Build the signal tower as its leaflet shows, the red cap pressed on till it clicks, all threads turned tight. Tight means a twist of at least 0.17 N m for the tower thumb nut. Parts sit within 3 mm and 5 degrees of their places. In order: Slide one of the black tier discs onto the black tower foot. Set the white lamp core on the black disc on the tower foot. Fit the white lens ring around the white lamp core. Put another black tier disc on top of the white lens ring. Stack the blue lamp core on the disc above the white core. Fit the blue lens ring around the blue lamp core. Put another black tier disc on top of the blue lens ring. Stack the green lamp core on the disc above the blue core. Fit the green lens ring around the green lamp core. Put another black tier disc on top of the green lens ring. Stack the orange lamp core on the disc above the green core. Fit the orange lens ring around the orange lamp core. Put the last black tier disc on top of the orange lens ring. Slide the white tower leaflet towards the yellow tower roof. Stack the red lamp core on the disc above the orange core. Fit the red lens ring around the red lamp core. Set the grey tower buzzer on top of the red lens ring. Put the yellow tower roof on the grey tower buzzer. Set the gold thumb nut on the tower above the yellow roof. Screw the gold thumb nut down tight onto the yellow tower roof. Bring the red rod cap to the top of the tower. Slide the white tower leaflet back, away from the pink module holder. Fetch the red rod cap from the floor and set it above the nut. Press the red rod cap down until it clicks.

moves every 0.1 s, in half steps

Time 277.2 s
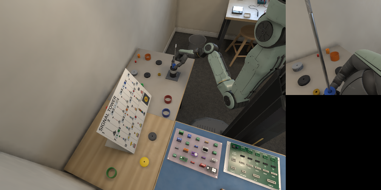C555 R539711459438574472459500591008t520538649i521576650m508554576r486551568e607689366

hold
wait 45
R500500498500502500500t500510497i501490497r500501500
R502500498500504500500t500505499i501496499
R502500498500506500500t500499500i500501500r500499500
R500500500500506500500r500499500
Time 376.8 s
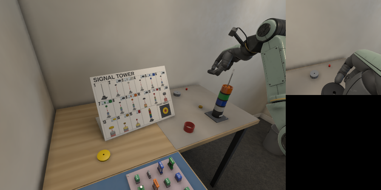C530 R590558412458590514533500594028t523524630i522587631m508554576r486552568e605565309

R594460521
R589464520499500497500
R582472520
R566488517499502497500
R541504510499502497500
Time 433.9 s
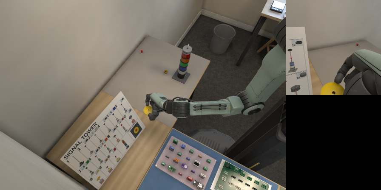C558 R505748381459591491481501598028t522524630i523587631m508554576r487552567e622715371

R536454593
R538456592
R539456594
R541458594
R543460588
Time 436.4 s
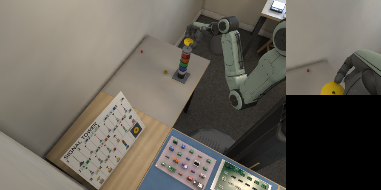C558 R561714467459591492481500598028t522524630i523587631m508554576r487552567e615715377

R503514503498500501500
R503516501
R503514501
R500512500
R500512500
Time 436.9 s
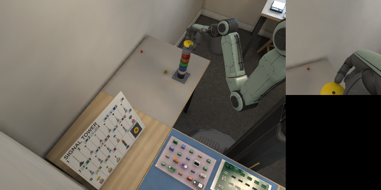C558 R561718468458590491481501598028t522524630i523587631m508554576r487552567e615715375

R500518500
R500526500
R500528500
R502530499
R502526499
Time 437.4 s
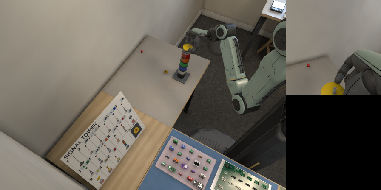C558 R561725468458590491481501598028t522524630i523587631m508554576r487552567e616715371

R500516500
R499508498
hold
hold
R500502500500502500500i501492498
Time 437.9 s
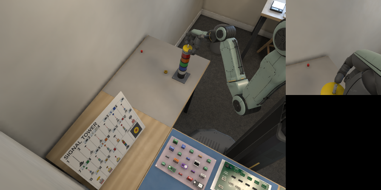C558 R561727468458590491481501598028t522524630i523587631m508554576r487552567e617715370

R500502500498504501500t500504499i500496499
R499502498498506501500t500499500i499500500
R500502500500506500500i500501500
R500500500500506500500t500499500
R502498499t499498500i500502500
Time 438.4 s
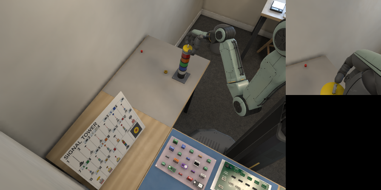C558 R562727468458590493486501599029t522523630i523588631m508554576r487552567e617715369

R509488501500502500500t500497501i500503500
R519476503500502500500t497495506i498506506m500499506r500498505
R528464506t497493511i498505509m500498509r500496508
R531460507t497496511i498504511m500498509r500497509
R521474505t499497508i499504508m500500507r500499507
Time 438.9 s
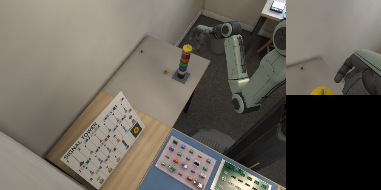C558 R568719469457590494488501599039t519515641i520595642m508551585r487548575e616715371

R507492502t499500502m500501505r500500505
Rt500499501m500501504
hold
Rt501499500
Rt501497502i500504502m499500505
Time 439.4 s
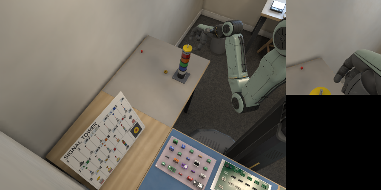C558 R568719469457590494487501599042t519514643i520598645m508552589r487549579e616715372

Rt501490505i503513506m498506526
Rt500481505i505521505m498531550
Rt500478503i509520502m501561553
Rt502484500i505509500m503565534
Rt501491499i505506499m501541510
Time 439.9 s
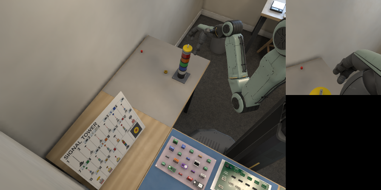C558 R568719469457590494487501599109t521490648i528622650m508613650r487549579e616715372

Rt500496499m501521500
hold
Ri501501500
Rt499501500i501498501m500498500
R489490500500502496500t499504501i500492501m500494500
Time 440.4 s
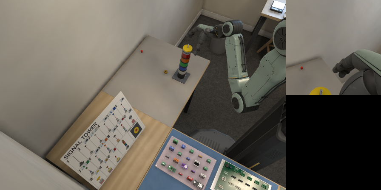C558 R568719469458590494488501599115t520487648i531625649m508624649r487549579e616715372

R473478498503502492500t499507501i500489501m500490500
R452482499504504488500t500510501i500488500m500489500
R436496501502508484500t500511500i500490499m500489500
R426506503502510482500t500511500i500490500m500489500
R421526507501512480500t500511500i500490500m500489500
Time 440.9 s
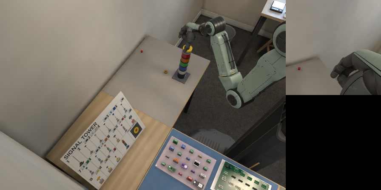C558 R553717470471596498495500600085t519502649i530606650m508607649r487549579e612715379

R420548514501516480500t500511500i500490500m500489500
R427570518501518480500t500511500i500489500m500489500
R441586519500520483500t500511500i500489500m500489500
R456598515499518486500t500511500i500490500m500489500
R472602511499516487500t500510500i500495500m500495500
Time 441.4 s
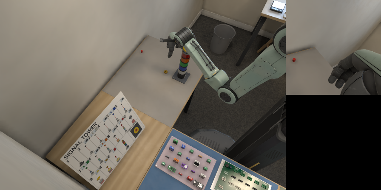C558 R537740474488599501512501599052t519519649i530590650m508590650r487549579e602713385

R486606508499516487500t500503500i500497500m500496500
R497610503499514487500t500501500i500497500
R504608499498512490500t500499500i500499500m500499500
R509604496499510492500t500503500m500499500
R511588496498506494500i500499500m500499500
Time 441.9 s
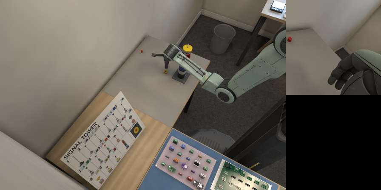C558 R537768474499600500523500597047t519522649i530588650m508588649r487549579e599713386

R511570496499504496500t500501500i501500500
R506540498t500501500i500499500
Rt500501500i500501500
R500500500500500500500
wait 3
R502498499
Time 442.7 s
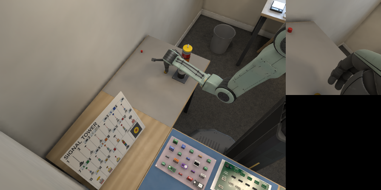C558 R538775474500600500524500597044t520524649i531588650m508587649r487549579e599712386

hold
R500498500
hold
hold
hold
R496518501t500503500i500497500m500498500
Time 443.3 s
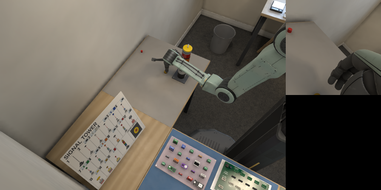C558 R538775474500600500524500597044t520524649i531588650m508587649r487549579e599712386

R493536505t500505500i500495500m500496500
R491542506t500505500i500495500m500496500
R493538503t500501500i500499500m500501500
R494532502t500504500i500498500m500499500r500500499
R496526501t500501500r500500501
